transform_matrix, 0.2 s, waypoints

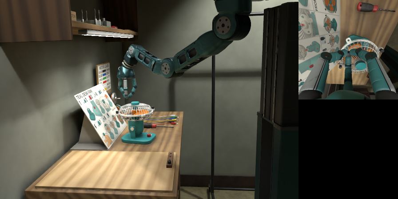R 508 -449 223, -1 1 -100, -84 55 1, 8, tips 0 -11 152, 11 7 152, -12 7 152. Base. Camera 383 1102 495, 1 -98 -19, -100 0 -3
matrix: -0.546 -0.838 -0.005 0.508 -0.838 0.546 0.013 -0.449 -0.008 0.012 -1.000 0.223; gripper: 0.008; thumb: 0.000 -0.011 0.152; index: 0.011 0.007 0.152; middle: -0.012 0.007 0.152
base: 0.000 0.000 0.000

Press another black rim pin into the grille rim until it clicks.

matrix: -0.596 -0.803 0.002 0.508 -0.803 0.596 -0.005 -0.466 0.003 -0.004 -1.000 0.206; gripper: 0.000; thumb: 0.000 -0.003 0.148; index: 0.002 0.001 0.146; middle: -0.002 0.001 0.146
